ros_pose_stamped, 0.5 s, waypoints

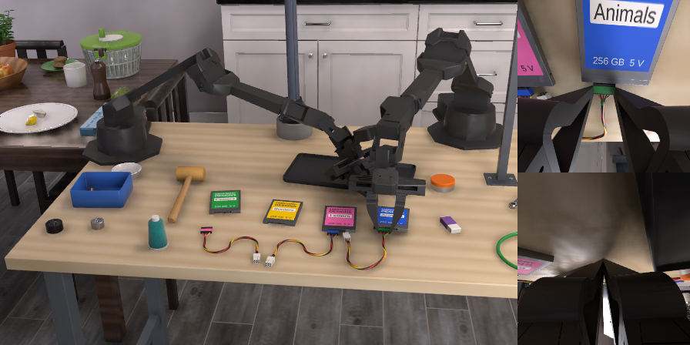R 422 151 815, 55 49 -68, -67 74 -1, 0. L 563 146 820, 20 -5 -98, 26 97 0, 23. Camera 1751 -107 1534, -90 0 -44, 2 100 -4
right_pose: {position: {x: 0.4218, y: 0.1511, z: 0.8151}, orientation: {x: -0.330, y: 0.855, z: 0.140, w: 0.374}}
right_gripper: {position: 0.0000}
left_pose: {position: {x: 0.5628, y: 0.1463, z: 0.8202}, orientation: {x: 0.128, y: 0.987, z: -0.012, w: 0.101}}
left_gripper: {position: 0.0228}

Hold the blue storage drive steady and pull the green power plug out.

right_pose: {position: {x: 0.4219, y: 0.1511, z: 0.8148}, orientation: {x: -0.330, y: 0.855, z: 0.140, w: 0.374}}
left_pose: {position: {x: 0.5668, y: 0.1494, z: 0.8212}, orientation: {x: 0.129, y: 0.986, z: -0.014, w: 0.105}}
left_gripper: {position: 0.0185}
